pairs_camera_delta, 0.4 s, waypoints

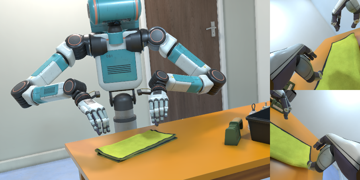R -121 152 1445, 29 95 -8, 50 -22 -84, 50, tips 15 15 122, 21 80 123, 4 80 122, -13 81 119, -28 82 106. L 81 123 1510, 5 97 -26, 15 24 96, 50, tips 15 -15 122, 21 -80 123, 4 -80 123, -12 -81 120, -28 -82 106. Camera 507, -10 -98 -20

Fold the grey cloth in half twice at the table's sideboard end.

R: position x=+33 y=+5 z=+28 rotation rx=+9.7 ry=+18.9 rz=+5.4 grip=-1 thumb thumb_x=+0 thumb_y=+0 thumb_z=+0 ring ring_x=+0 ring_y=+0 ring_z=+0 little little_x=+0 little_y=+0 little_z=+0 | L: position x=-14 y=+19 z=-26 rotation rx=+11.1 ry=+23.2 rz=-1.5 grip=+1 thumb thumb_x=+0 thumb_y=+0 thumb_z=+0 index index_x=+0 index_y=+0 index_z=-1 middle middle_x=+0 middle_y=-1 middle_z=+0 little little_x=+0 little_y=+0 little_z=+0
